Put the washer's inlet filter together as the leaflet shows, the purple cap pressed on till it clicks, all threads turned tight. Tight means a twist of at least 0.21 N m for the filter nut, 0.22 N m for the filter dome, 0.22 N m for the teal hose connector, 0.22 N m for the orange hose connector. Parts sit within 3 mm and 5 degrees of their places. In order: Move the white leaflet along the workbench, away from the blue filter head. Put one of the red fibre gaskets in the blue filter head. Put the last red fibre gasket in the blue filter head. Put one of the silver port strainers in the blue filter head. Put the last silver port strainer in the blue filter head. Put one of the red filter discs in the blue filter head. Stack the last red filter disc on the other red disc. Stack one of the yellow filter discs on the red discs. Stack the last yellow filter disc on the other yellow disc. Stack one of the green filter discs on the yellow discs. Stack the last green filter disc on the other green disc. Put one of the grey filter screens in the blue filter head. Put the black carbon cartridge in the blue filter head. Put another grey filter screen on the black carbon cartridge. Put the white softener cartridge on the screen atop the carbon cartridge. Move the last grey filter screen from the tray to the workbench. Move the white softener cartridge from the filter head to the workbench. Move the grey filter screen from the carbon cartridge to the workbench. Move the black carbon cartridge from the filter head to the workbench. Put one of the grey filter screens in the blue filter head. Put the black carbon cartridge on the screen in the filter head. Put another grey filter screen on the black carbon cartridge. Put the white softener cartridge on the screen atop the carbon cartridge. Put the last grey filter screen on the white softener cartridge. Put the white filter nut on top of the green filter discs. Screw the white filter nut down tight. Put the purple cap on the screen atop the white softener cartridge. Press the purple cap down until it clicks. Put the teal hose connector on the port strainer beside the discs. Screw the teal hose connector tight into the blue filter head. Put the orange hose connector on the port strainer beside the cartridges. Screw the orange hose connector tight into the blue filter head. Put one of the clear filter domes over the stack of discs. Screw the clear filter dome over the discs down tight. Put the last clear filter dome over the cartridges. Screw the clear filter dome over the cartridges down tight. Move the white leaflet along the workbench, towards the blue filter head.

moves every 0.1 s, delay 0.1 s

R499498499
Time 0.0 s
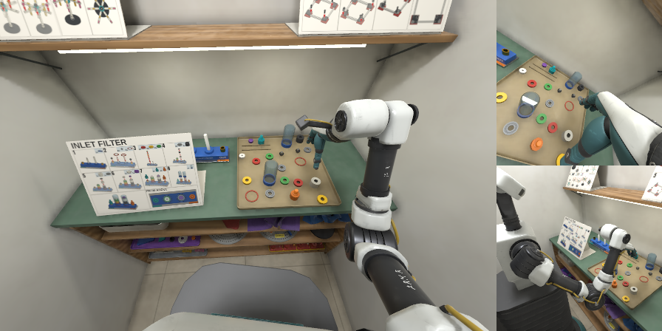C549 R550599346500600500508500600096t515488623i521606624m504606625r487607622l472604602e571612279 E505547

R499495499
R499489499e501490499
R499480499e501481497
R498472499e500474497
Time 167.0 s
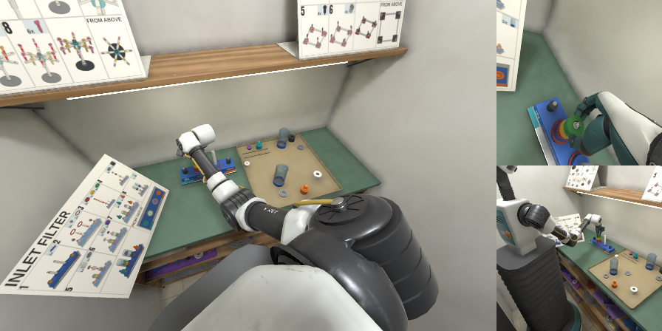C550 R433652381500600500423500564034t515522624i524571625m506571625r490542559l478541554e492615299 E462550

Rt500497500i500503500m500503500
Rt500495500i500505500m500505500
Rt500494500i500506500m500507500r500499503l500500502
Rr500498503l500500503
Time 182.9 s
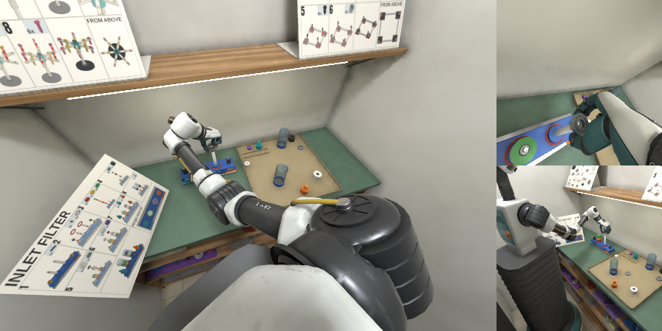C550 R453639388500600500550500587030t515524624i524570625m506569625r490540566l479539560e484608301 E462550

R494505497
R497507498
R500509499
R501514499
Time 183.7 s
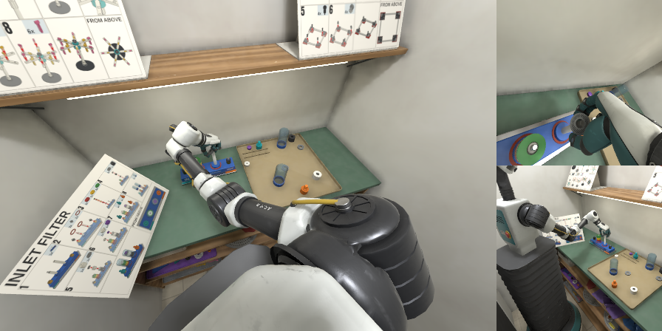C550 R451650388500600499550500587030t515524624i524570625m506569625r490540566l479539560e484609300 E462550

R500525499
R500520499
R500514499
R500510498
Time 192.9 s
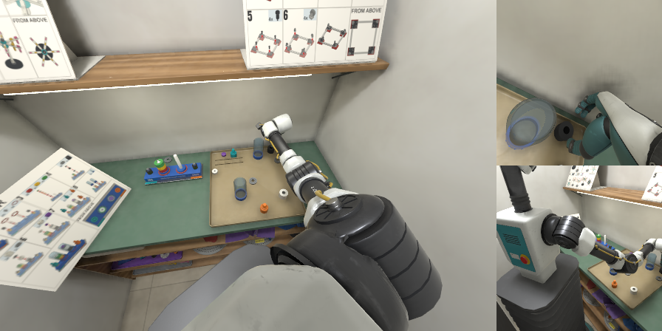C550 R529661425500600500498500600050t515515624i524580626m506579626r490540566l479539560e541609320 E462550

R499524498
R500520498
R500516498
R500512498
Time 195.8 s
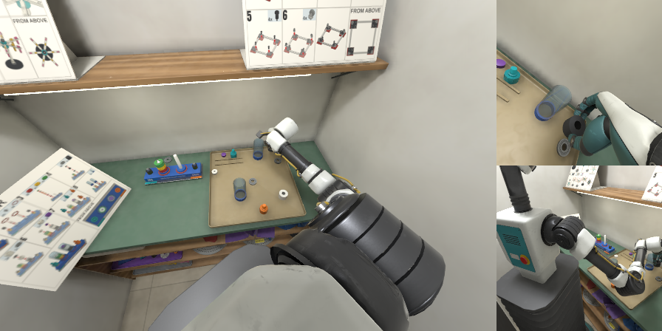C550 R523648402503600507478494597033t515523624i524571625m506570626r490541557l479541552e566613305 E462550

R449478476499489499500r500501499
R447481479500490500500
R445483480499490500500t500509498i499498499m500494498r500501499
R444484482499490500500t500507499m500495499r499501499
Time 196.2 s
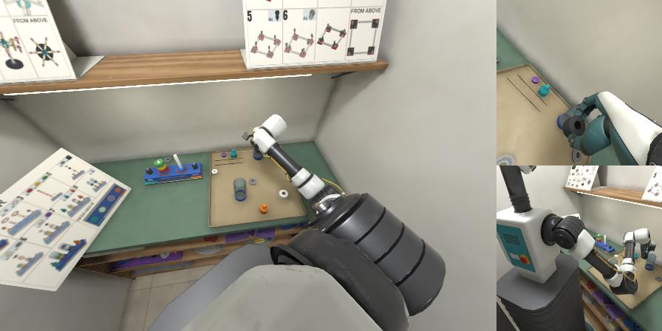C550 R504640393503600507464494593033t515523624i524571625m506570626r490542556l478541551e551621304 E462550

R443486483499491500500m500495498r499501500
R443488485499491500500i500498500
R444489486499492499500
R443490487499492500500
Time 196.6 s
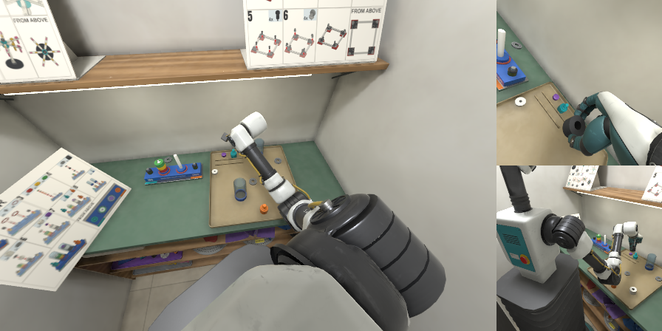C550 R482635387503600506452496588034t515522624i524571625m506570625r490543556l478541551e526625302 E462550

R442491487500492500500
R442492488500492500500
R442493489499493500500
R442494490499493500500
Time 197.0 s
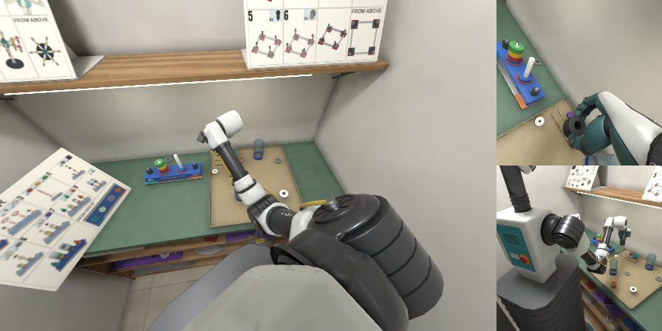C550 R460633382502600505443497582033t515522624i524571625m506570625r490543556l478541551e503622298 E462550

R442494491499493500500
R441495492499493501500
R442496494499493501500
R442498496499492501500
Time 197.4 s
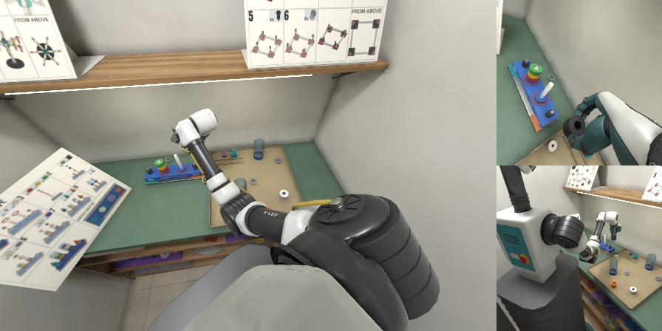C550 R437631379502600503436498577033t515522624i524571625m506570625r490543556l478541551e487614296 E462550

R442500498499492501500t500509498
R447502502499492501500t500511497i500497499m500494498
R455506508498493501500
R469506511498494501500m500493498
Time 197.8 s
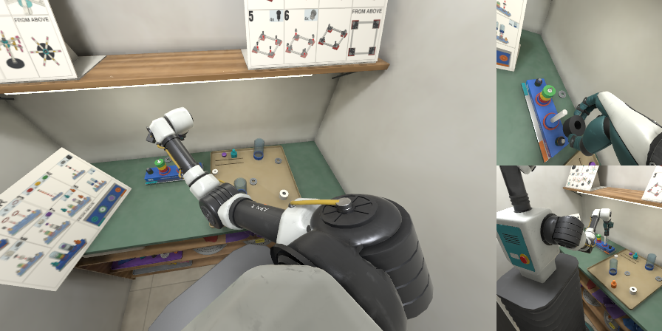C550 R416632379501600501428500569033t515523624i524571625m506571625r490543556l478541551e477601301 E462550

R485504507t499510498
hold
Rt500508499i499498500m500494498
hold
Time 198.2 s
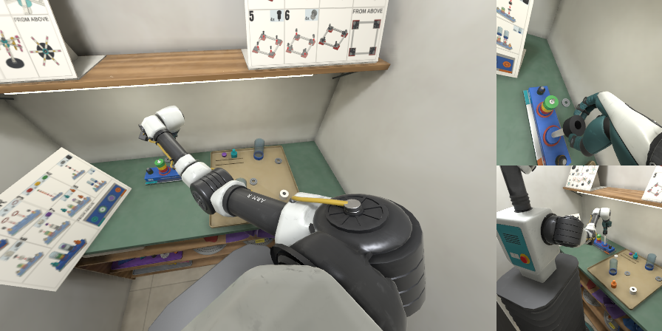C550 R410634381501600500425501566033t515523624i524571625m506571625r490543556l478541551e475597303 E462550

hold
hold
hold
hold
R501500498
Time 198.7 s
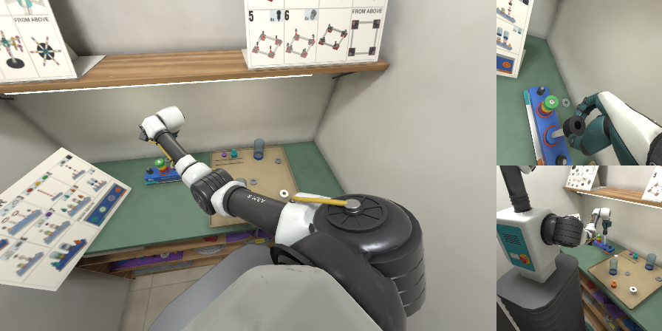C550 R410634381500600500425500566033t515523624i524571625m506571625r490543556l478541551e475597303 E462550

R501503496
R501505496
R500507497
R500510498
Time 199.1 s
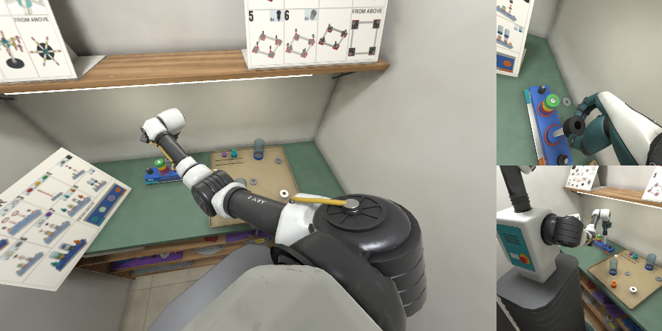C550 R410636381500600500425500566033t515523624i524571625m506571625r490543556l478541551e476598303 E462550

R500514499
R500520499
R500525498
R500528498
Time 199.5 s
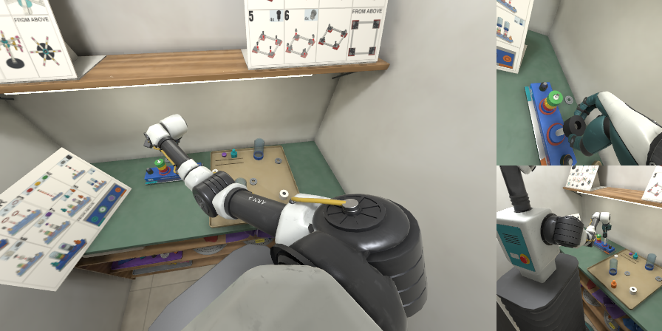C550 R410643381500600500425501566033t515523624i524571625m506571625r490543556l478541551e476599302 E462550

R500529498
R500526498
R500521498
R500514498t501511498i500497500m499493498
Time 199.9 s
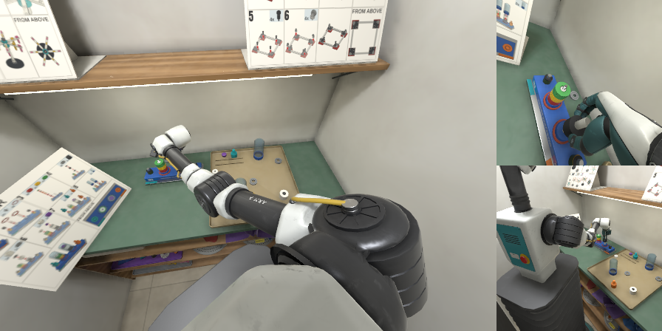C550 R410655381500600500425501566033t515523624i524571625m506571625r490543556l478541551e477599303 E462550

R500510498
R500505498
hold
hold
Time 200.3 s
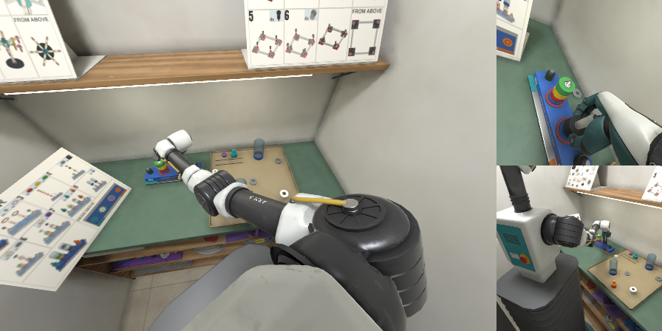C550 R410659381500600500425500566033t515523624i524571626m505571625r490543556l478541551e477599303 E462550

hold
Rt500505499i500498500m500496499
Rt499500500i499500500m500499500
Rt500498500i500502500m500502500
Rt500496500i500505500m500504500
